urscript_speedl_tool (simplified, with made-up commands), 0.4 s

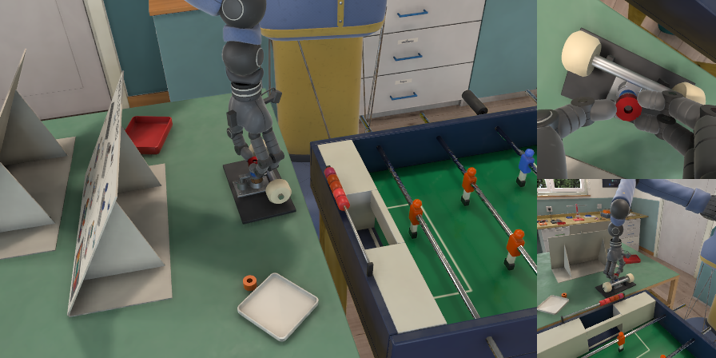R -78 746 955, 0 100 0, 60 -1 -80, 22, tips 0 -23 158, 15 22 160, -15 20 160. Base. Camera 1576, -4 64 77, 100 6 0

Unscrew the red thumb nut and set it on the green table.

speedl(in_tool([-0.005, 0.002, 0.000, 0.01, -0.01, -1.76]), a=5)
rq_move(244)
set_thumb([0.000, 0.000, 0.000])
set_index([0.000, 0.000, 0.000])
set_middle([0.000, -0.003, -0.002])
set_base([0.000, 0.000, 0.000])
